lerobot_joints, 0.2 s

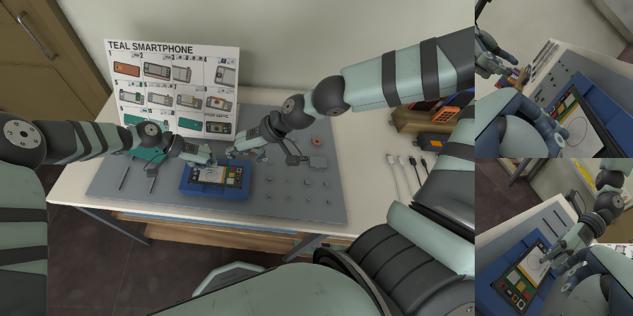R joints 145 41 21 130 9 -10 -78, 401 -137 146, 0 1 -100, 40 92 1, 37, tips 12 6 95, 12 73 96, 6 37 62, -8 34 55. L joints 109 3 19 81 -41 -38 -83, 447 -37 66, -10 -26 -96, 37 89 -28, 0, tips 18 -37 67, 14 -40 104, 5 -36 63, -8 -34 56. Torso joints 759. Base. Head -18 57. Camera 121 -23 628, 51 -16 -84, -31 -95 0
{"right_j1.pos": 145.4, "right_j2.pos": 41.1, "right_j3.pos": 21.2, "right_j4.pos": 130.0, "right_j5.pos": 9.1, "right_j6.pos": -9.8, "right_j7.pos": -77.6, "right_grip.pos": 46, "right_thumb_x.pos": 12.4, "right_thumb_y.pos": 5.6, "right_thumb_z.pos": 94.8, "right_index_x.pos": 12.3, "right_index_y.pos": 73.2, "right_index_z.pos": 96.3, "right_middle_x.pos": 5.6, "right_middle_y.pos": 36.6, "right_middle_z.pos": 61.9, "right_ring_x.pos": -8.1, "right_ring_y.pos": 33.9, "right_ring_z.pos": 55.4, "left_j1.pos": 108.6, "left_j2.pos": 3.3, "left_j3.pos": 19.3, "left_j4.pos": 81.2, "left_j5.pos": -41.3, "left_j6.pos": -37.9, "left_j7.pos": -83.1, "left_grip.pos": 0, "left_thumb_x.pos": 17.8, "left_thumb_y.pos": -36.8, "left_thumb_z.pos": 67.5, "left_index_x.pos": 14.5, "left_index_y.pos": -39.7, "left_index_z.pos": 104.5, "left_middle_x.pos": 5.2, "left_middle_y.pos": -36.3, "left_middle_z.pos": 62.7, "left_ring_x.pos": -8.2, "left_ring_y.pos": -33.7, "left_ring_z.pos": 55.7, "t1.pos": 759.1, "forward.pos": 0.0, "left.pos": 0.0, "turn_left.pos": 0.0, "pan.pos": -17.8, "tilt.pos": 57.3}

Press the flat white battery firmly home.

{"right_j1.pos": 145.3, "right_j2.pos": 41.0, "right_j3.pos": 21.2, "right_j4.pos": 129.9, "right_j5.pos": 9.1, "right_j6.pos": -9.8, "right_j7.pos": -77.7, "right_grip.pos": 45, "right_thumb_x.pos": 12.0, "right_thumb_y.pos": 6.3, "right_thumb_z.pos": 95.0, "right_index_x.pos": 12.3, "right_index_y.pos": 73.1, "right_index_z.pos": 96.2, "right_middle_x.pos": 5.6, "right_middle_y.pos": 36.8, "right_middle_z.pos": 61.3, "right_ring_x.pos": -8.1, "right_ring_y.pos": 34.1, "right_ring_z.pos": 54.9, "left_j1.pos": 108.7, "left_j2.pos": 3.4, "left_j3.pos": 19.3, "left_j4.pos": 81.2, "left_j5.pos": -41.3, "left_j6.pos": -38.0, "left_j7.pos": -83.1, "left_grip.pos": 0, "left_thumb_x.pos": 17.8, "left_thumb_y.pos": -37.2, "left_thumb_z.pos": 67.3, "left_index_x.pos": 14.0, "left_index_y.pos": -40.6, "left_index_z.pos": 105.1, "left_middle_x.pos": 4.8, "left_middle_y.pos": -36.2, "left_middle_z.pos": 62.3, "left_ring_x.pos": -8.3, "left_ring_y.pos": -33.8, "left_ring_z.pos": 55.9, "t1.pos": 759.1, "forward.pos": 0.0, "left.pos": 0.0, "turn_left.pos": 0.0, "pan.pos": -17.6, "tilt.pos": 57.3}
